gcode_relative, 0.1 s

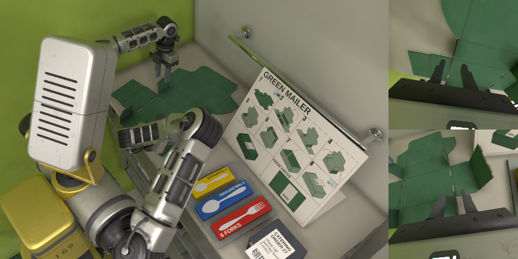R 385 99 79, 74 8 -67, 8 -100 -2, 38. L 551 345 81, -20 -3 -98, 10 -99 1, 38. Base. Camera -44 -507 1036, 42 47 -78, 74 -67 0

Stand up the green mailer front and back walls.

T1 G91 G1 X-1.4 Y0.5 Z-12.0 A-0.2 B-0.3 C0.3 S38.0
T2 G91 G1 X0.4 Y0.2 Z-10.4
